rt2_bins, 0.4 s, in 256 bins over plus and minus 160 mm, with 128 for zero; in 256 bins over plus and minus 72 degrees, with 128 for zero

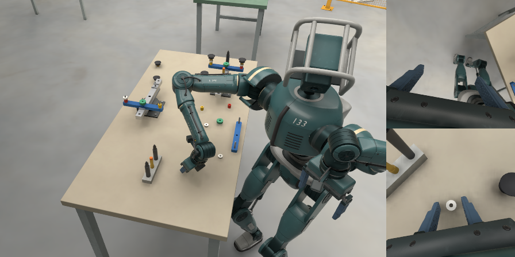R 394 -229 21, 10 -49 -87, -98 -20 0, 46. L 289 300 344, 0 0 -100, 0 -100 0, 110. Base. Camera 858 547 1065, -40 -63 -67, -85 53 1

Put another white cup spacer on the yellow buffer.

0 128 128 125 128 128 128 149 128 128 128 128 128 128 0 128 128 128
